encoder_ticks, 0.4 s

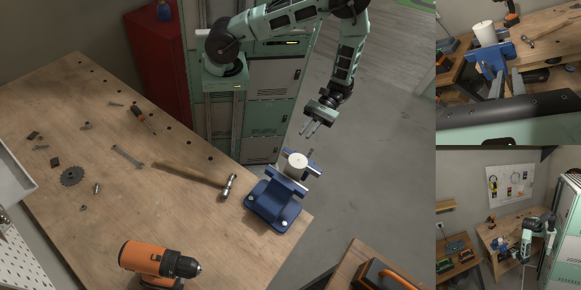R joints -74 56 3 114 -57 77 -7, 469 153 119, 66 -67 -35, -71 -70 0, 16. Torso joints 804. Camera 1038 -190 826, -61 3 -79, 6 100 -1
1211,2687,2088,3347,1394,2925,1968,16,804

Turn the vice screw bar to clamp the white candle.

1229,2810,2050,3326,1336,2849,2043,0,804
